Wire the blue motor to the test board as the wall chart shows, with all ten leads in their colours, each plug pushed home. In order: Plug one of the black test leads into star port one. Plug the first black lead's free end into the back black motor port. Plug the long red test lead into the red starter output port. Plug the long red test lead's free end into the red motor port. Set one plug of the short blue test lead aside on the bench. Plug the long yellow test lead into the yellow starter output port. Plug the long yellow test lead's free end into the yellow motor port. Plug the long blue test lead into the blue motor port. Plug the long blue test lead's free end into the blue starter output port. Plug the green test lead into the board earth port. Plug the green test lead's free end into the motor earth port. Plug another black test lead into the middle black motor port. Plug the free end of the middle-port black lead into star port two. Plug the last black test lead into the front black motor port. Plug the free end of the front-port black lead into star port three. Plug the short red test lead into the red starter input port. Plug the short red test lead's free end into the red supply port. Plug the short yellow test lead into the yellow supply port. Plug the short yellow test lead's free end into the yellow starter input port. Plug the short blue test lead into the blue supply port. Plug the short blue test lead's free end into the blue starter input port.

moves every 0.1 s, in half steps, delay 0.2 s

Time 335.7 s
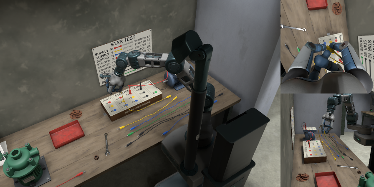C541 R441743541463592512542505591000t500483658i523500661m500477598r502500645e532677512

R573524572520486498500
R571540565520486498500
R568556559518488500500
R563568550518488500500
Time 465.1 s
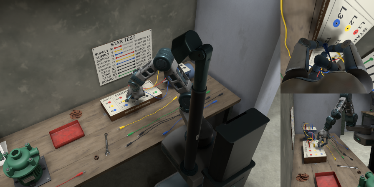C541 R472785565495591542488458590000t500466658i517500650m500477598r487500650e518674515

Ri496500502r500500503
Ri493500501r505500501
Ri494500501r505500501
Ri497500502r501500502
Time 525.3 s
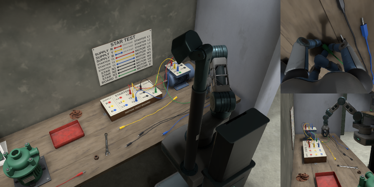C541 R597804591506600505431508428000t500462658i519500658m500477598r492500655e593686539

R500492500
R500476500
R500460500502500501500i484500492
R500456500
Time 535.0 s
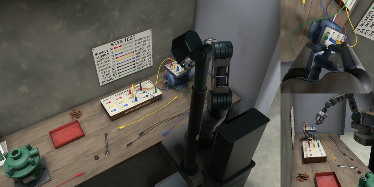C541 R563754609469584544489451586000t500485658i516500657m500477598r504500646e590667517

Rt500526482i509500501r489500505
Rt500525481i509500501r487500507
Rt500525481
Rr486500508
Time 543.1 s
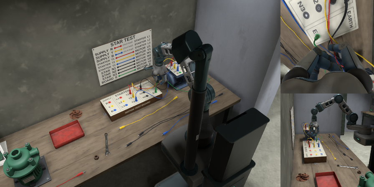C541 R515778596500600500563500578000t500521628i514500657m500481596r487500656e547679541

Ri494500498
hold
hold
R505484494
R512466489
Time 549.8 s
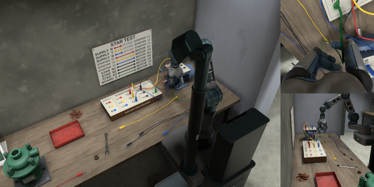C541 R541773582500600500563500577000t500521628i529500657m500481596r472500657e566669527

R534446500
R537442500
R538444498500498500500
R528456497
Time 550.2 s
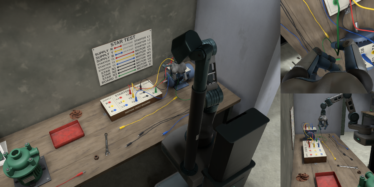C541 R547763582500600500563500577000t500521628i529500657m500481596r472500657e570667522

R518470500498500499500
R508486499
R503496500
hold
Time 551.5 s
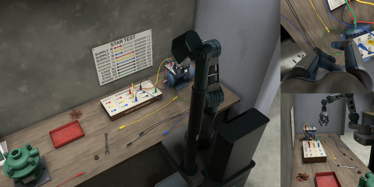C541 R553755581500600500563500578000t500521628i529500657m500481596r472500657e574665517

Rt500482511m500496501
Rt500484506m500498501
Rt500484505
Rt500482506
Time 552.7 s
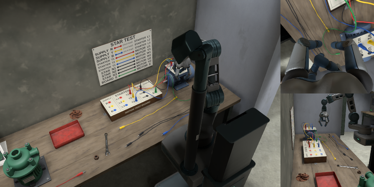C541 R553755581500600500563500578000t500466657i529500657m500476598r472500657e574665517

R525502513500526500500
R533502517500534500500
R534502518500536500500
R534502518501536498500
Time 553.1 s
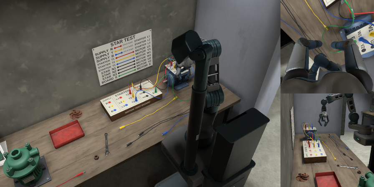C541 R557755583500600500574500568000t500466657i529500657m500476598r472500657e575665518

R536502520501538498500
R536502520500538500500
R537502518500538500500
R537502518500536500500
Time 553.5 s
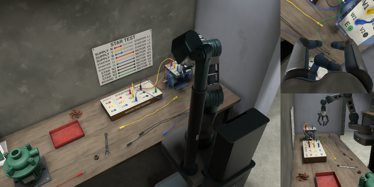C541 R565755588500600500589500545000t500466657i529500657m500476598r472500657e576666520

R534502518501536498500e515506513
R534502518501536498500e515508513
R534504518500538500500
R533506517500538500500
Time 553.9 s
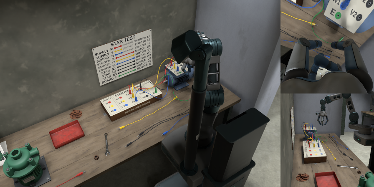C541 R572756592500600500598500519000t500466657i529500657m500476598r472500657e579667523

R530510514500536500500
R528512513503536500500
R525516513501536498500
R521520512500536500500
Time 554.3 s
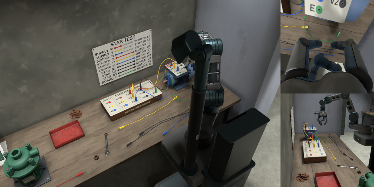C541 R579758595500600499600500491000t500466657i529500657m500476598r472500657e581669527

R519524511500538500500
R516528508500538500500
R513530506501536498500
R510534506501536498500
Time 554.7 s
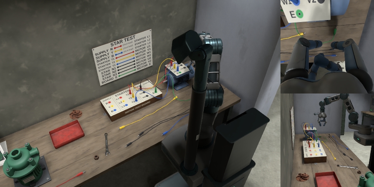C541 R584762597500600499593500464000t500466657i529500657m500476598r472500657e582670530

R509536505500538500500
R507538504500536500500
R507540504500536500500
R507538504503536500500
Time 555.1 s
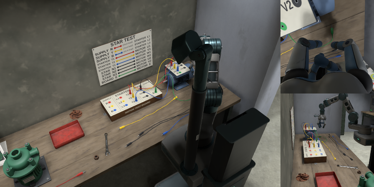C541 R586770599500600499580499440000t500466657i529500657m500476598r472500657e582672534

R507538504501538498500
R507538504500538500500
R507540504500536500500
R507540504500536500500
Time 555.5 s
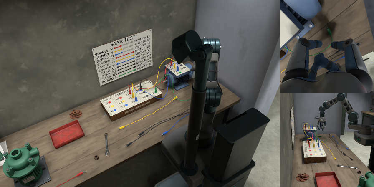C541 R588778599500600499560499420000t500466657i529500657m500476598r472500657e582674538

R507538504500536500500
R506538502501534498500
R506530502503528500500
R503518503502518501500
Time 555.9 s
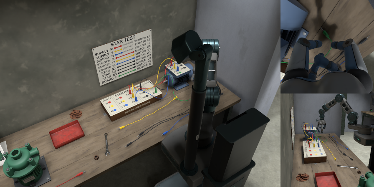C541 R589787600500600499536499407000t500466657i529500657m500476598r472500657e582678543

R503508500500510500500
hold
hold
hold
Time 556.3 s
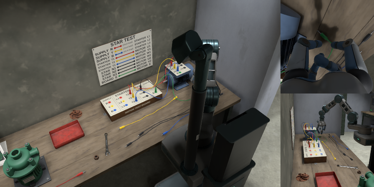C541 R590790600500600500525500403000t500466657i529500657m500476598r472500657e583680545

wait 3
Ri492500501r508500500
hold
Ri493500500
hold
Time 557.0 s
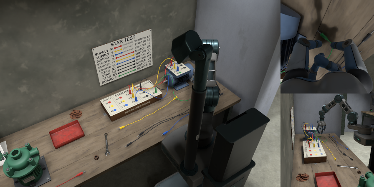C541 R590790600500600500525500403000t500466657i525500658m500476598r475500658e582680545

hold
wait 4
R503514513504498501500
R505530525509496502500
R508544530510496503500
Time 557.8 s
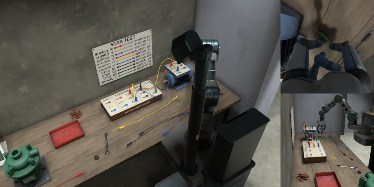C541 R590790600500600500525500403000t500466657i521500658m500476598r480500657e582680545

R508548530510496503500e520532522
R507540519
R502530507
R499520502
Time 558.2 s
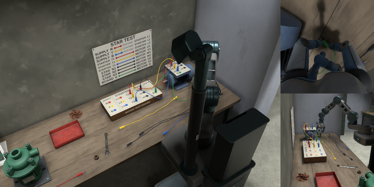C541 R591799606498600506527506404000t500466657i521500658m500476598r480500657e585685550

R498514499
R501510498
R500510500
hold
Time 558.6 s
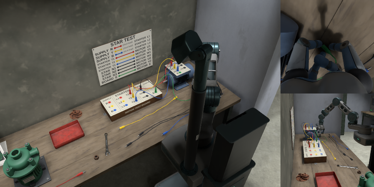C541 R592804607498600507528507404000t500465657i521500658m500476598r480500657e586688552

Rt500499501
Ri499500500
Rt500499501
Rr501500500
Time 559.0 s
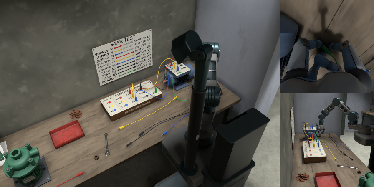C541 R592804608498600508528508404000t500465657i520500657m500476598r480500657e586688552

Rt500501499i499500500
Rt500502499r501500501
Rt500503498
Rt500501499
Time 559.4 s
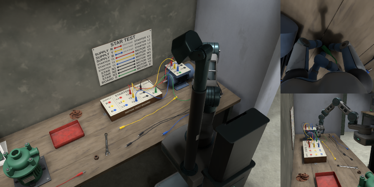C541 R592804608498600508528508404000t500465658i520500657m500476598r480500657e586688552

hold
hold
R501508498493502496500
R501506498487502497500
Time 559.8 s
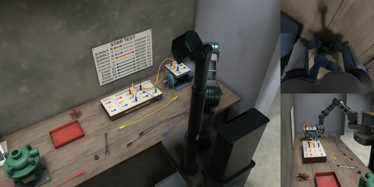C541 R591804608498600507528508404000t500466656i519500657m500476598r481500658e586689552

R501506498490500497500t500499501i501500500r497500500
R501506498i502500500r495500500
Rt500498502i503500501r494500500
Rt500498502i504500501
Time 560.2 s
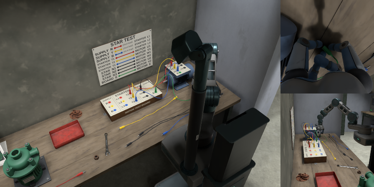C541 R592804608499600502527502404000t500466657i519500657m500476598r481500657e585690554

Rt500497502i504500502r497500501
Ri503500502r501500501
Rt500492501i495500501r507500500
Rt500488500i493500500r512500496
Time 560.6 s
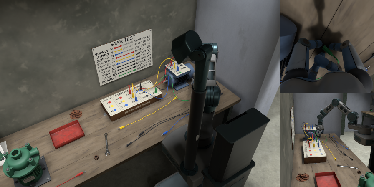C541 R592804608500600502527502404000t500465658i521500658m500476598r476500658e585690554

Rt500488499i493500500r512500495
Rt500499499i492500499
Rt500506500i492500499r503500499
Rt500507500i493500498r502500499
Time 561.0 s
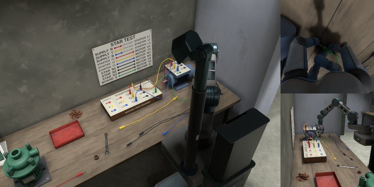C541 R592804608500600502527502404004t500453658i516500658m500476598r487500654e585690554

Rt500505500i496500497r505500498
Ri500500498r506500497
Rt500504499i505500499
Rt500505499i506500499r505500498
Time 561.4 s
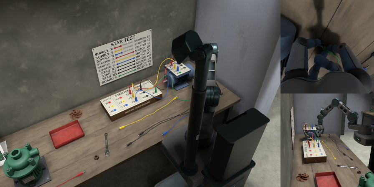C541 R592804608500600502527502404000t500460658i514500658m500476598r489500654e585690554

Rt500506499
Ri503500500
Rt500503500i499500502r503500499
Rt500500501i493500500r505500498
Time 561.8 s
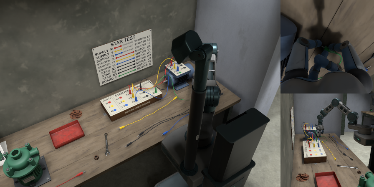C541 R591804608500600502528502404000t500464657i520500657m500476598r493500652e585690554

Rt500496500i495500500r511500495
Rt500494500i493500500
Rt500493500i493500500r511500494
Rt500499500i492500499r512500493
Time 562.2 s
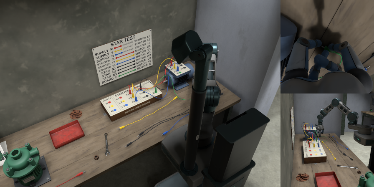C541 R592804608500600502528502404000t500462658i518500658m500476598r495500652e585690554

Rt500503500i490500497r514500491
Ri489500495r514500490
Ri490500495r514500490
Rt500501500i491500495
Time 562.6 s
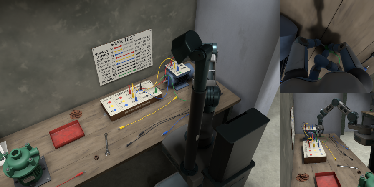C541 R592804608500600502528502404000t500460658i518500660m500476598r497500652e584690554

Rt500502499i492500495
Rr514500489
Rt500503499i490500494
Rt500502500i487500493r514500489
Rt500502501i485500493
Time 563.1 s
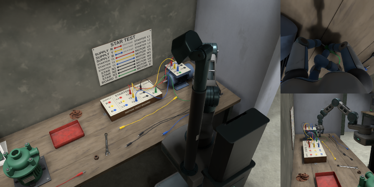C541 R592804608500600502528502404000t500462657i519500658m500476598r498500651e584690554

Rt500506501i489500494r497500502
Rt500509500i491500495r493500500
Rt500511498i494500496r493500500
Rt500511497i499500498r493500500
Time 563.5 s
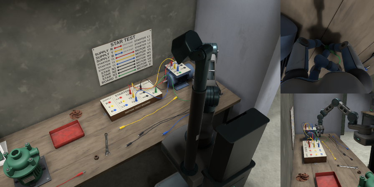C541 R591804608500600502528502404000t500463658i519500658m500476598r498500651e584690554

Rt500506496i506500502r491500501
Rt500499498i512500505r488500504
Rt500490500i514500505r486500505
Rt500488502i514500505r492500504
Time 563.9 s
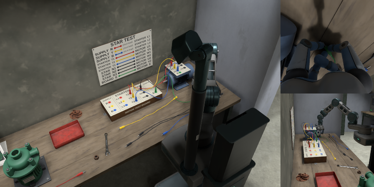C541 R592805608500600502528502404000t500474656i516500655m500476598r488500652e585691554

Rt500494502i513500505r498500502
Rt500500501i510500504
Rt500502501i507500504
Ri505500503
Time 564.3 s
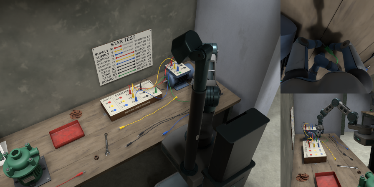C541 R591804608500600501528501404000t500463657i522500657m500476598r476500657e584690554

Ri503500503
Ri503500503
Ri503500503
R500500497499498502500i504500503
